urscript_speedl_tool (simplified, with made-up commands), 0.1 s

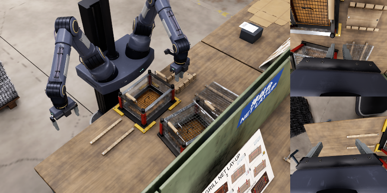R -429 1211 932, 0 100 0, 70 0 72, 110. L 143 1226 1225, 0 100 0, 70 0 71, 25. Base. Camera 1430, -3 75 66, 100 4 0

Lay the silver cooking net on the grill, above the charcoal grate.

right: speedl(in_tool([0.000, 0.000, 0.000, 0.00, 0.00, 0.00]), a=5)
right: rq_move(0)
left: speedl(in_tool([-0.142, 0.196, 0.044, 0.00, 0.00, 0.00]), a=5)
left: rq_move(196)
set_base([0.000, 0.000, 0.00])
